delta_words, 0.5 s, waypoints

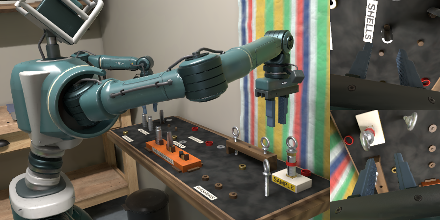R 280 282 864, -1 100 0, -88 -1 -47, 30. L -97 374 1442, 0 100 0, 89 0 45, 40. Base. Camera 484, -2 25 97, 100 8 0

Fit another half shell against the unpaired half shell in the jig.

R right 0 L left 1 down 5 away 5 tipaway 0 B500500500
